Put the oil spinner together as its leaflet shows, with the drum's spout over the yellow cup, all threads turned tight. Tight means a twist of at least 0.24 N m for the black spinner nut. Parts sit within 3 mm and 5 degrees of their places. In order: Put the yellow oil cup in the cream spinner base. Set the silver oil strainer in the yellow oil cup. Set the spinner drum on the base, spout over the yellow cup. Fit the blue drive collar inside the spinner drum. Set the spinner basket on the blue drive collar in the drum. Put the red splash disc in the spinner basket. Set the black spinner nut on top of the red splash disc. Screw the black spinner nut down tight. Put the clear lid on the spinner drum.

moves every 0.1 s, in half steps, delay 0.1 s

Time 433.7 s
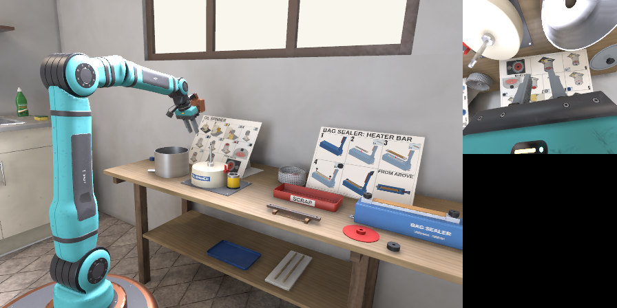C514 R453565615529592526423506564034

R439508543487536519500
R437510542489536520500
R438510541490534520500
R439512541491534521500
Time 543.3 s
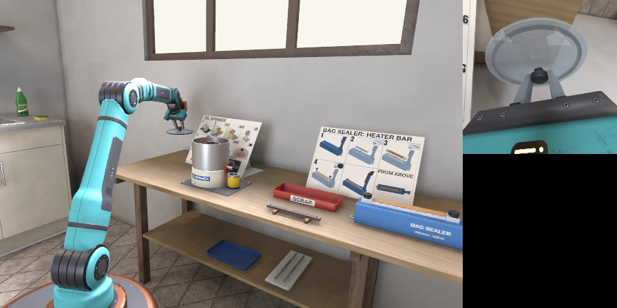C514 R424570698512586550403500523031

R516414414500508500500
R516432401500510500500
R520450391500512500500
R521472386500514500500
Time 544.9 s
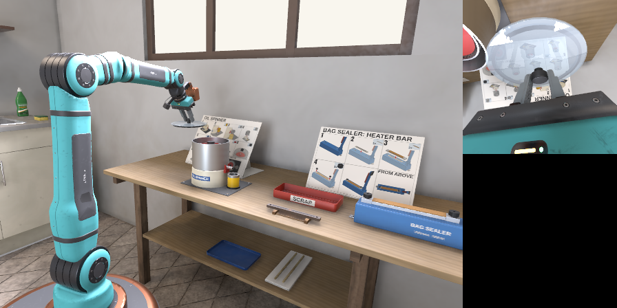C514 R452552619527585544415500553031

R576496404500514500500
R576500404499514498500
R578504405499514498500
R574516409499512498500
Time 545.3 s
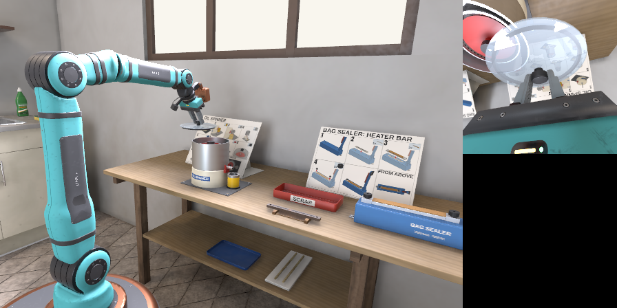C514 R466552602530586542420499560031

R570526417499512498500
R552538436499510498500
R532540461
R516530481
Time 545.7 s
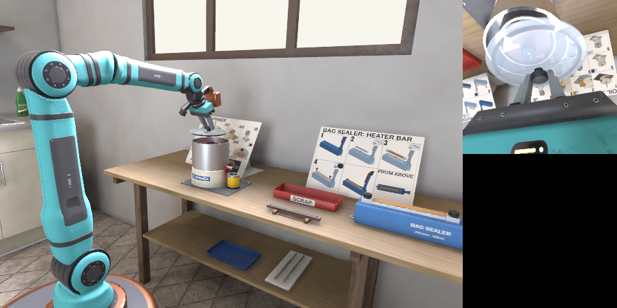C514 R478558587533586539424500565031

R505512493
hold
hold
hold
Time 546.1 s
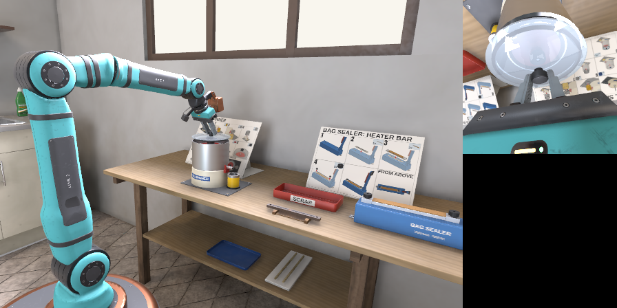C514 R479561586534586539424500565031

hold
hold
hold
R499498498
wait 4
R499502498
R499506498
R497510497
R497510497
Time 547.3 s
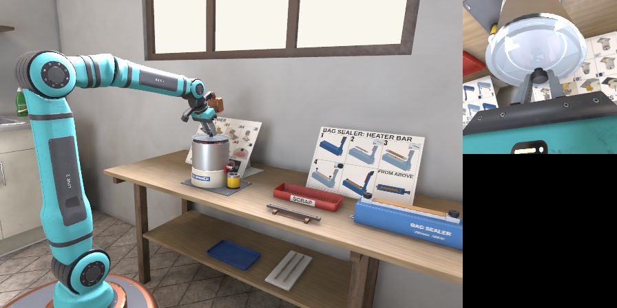C514 R479562586534586539424500565031

R497510497
R499510498
R499510498
R499508498
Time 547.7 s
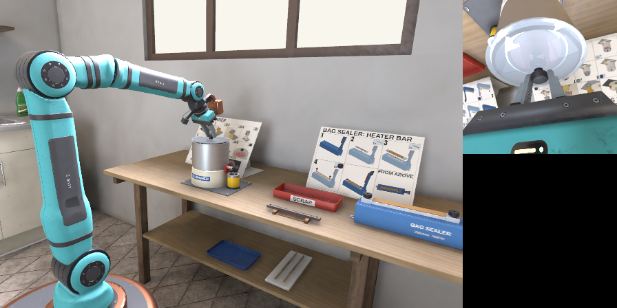C514 R479565586534586539424500565031

hold
hold
R499496498
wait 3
R499498498500500500515
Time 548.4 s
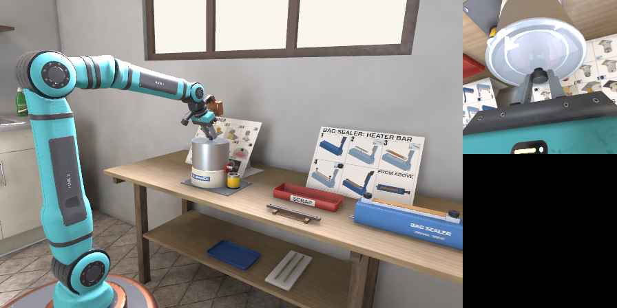C514 R479565586534586539424500565031

hold
hold
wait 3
R497478497
R496456493501502502534
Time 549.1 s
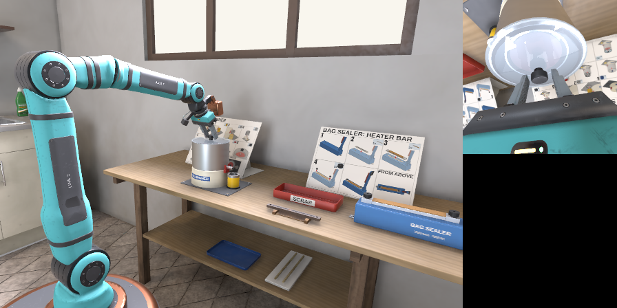C514 R479565586534586539424500565046

R487438482
R478434472500500500500
R463436455
R451444442
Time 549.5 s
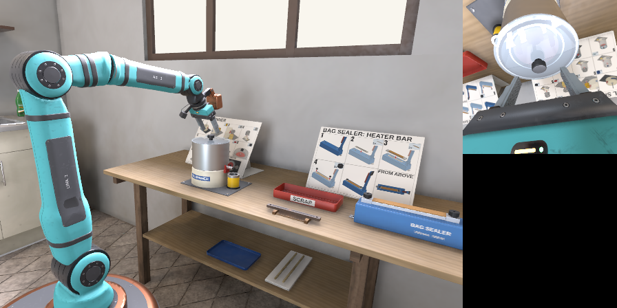C514 R476555583534586539425500566080

R453458443
R462470453
R479484473
hold
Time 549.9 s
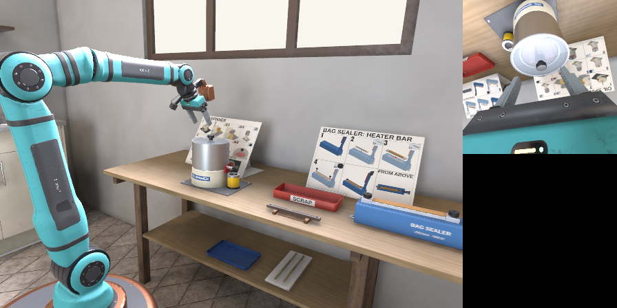C514 R469547573534586539425500566080

hold
hold
hold
hold
